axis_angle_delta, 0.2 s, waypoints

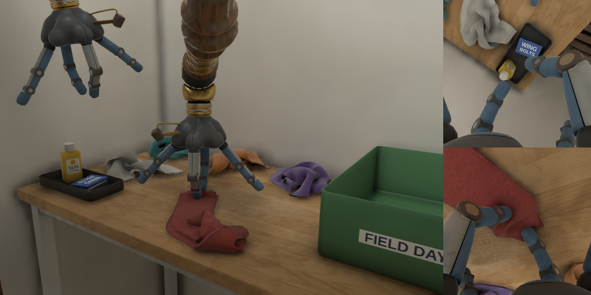R 518 5 20, -5 -2 -100, 93 37 -5, 30, tips 0 -25 179, 146 0 157, 0 25 178, -143 0 160. L 410 249 259, 20 0 -98, -25 -97 -5, 41, tips 0 30 179, 146 0 158, 0 -30 179, -144 0 160. Base. Camera -181 -481 339, 83 50 -25, 52 -86 0

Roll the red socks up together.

right position: -0.3 -0.1 -0.2; rotation: -1.00 -0.02 -0.04 0.1; gripper: 2.2; thumb: 0.0 0.5 0.0; index: 0.0 0.0 0.0; middle: 0.0 -0.4 0.1; ring: -0.2 0.0 -0.2
left position: 0.0 0.0 0.0; gripper: 4.0; thumb: 0.0 0.0 0.0; index: 0.0 0.0 0.0; middle: 0.0 0.0 0.0; ring: -0.3 0.0 -0.3
base: 0.0 0.0 0.0
